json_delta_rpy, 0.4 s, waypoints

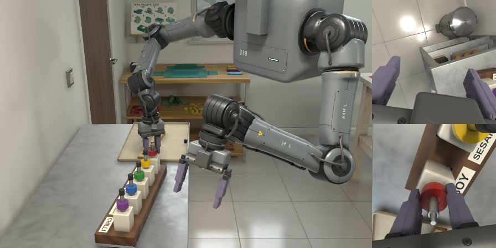R 293 -356 984, 0 0 -100, 98 -18 0, 36. L 490 220 1142, 33 1 -94, 50 -85 17, 94. Camera 967 874 1640, -52 -77 -36, -82 57 -1

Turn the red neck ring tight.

{"right": {"position": {"x": -0.1, "y": 0.5, "z": -3.2}, "rotation": {"roll": 0.0, "pitch": -0.2, "yaw": -30.3}, "grip": 0.00}, "left": {"position": {"x": 0.1, "y": 0.4, "z": 0.0}}}
